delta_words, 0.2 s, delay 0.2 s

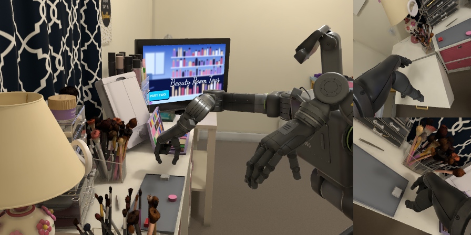R -22 505 1191, 0 100 0, -99 0 11, 21, tips 15 21 124, 15 72 125, 7 43 74, -10 40 66, -21 39 59. L 226 341 725, 0 100 0, 97 0 24, 96, tips 15 12 123, 21 -106 124, 4 -106 125, -13 -107 122, -28 -104 102. Camera 568, 1 28 96, 100 -3 0

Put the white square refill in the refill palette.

R left 4 down 21 near 34 tipaway 0 open 1t500500500i500500500m500500500r500500500l500500500 L right 0
